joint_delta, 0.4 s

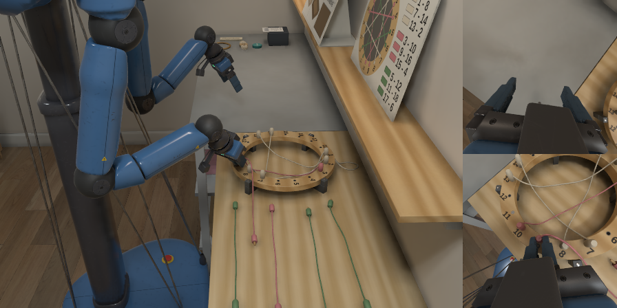R joints -26 -24 127 14 -68 -22, 359 -27 827, 42 44 -79, 73 -68 0, 13. L joints 34 -10 134 4 -97 -11, 388 403 904, 42 20 -89, 37 -93 -3, 94. Torso joints 651. Base. Camera 215 -1175 1578, 9 84 -53, 99 -12 -2

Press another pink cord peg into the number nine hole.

R500501499500499500515 B500500500
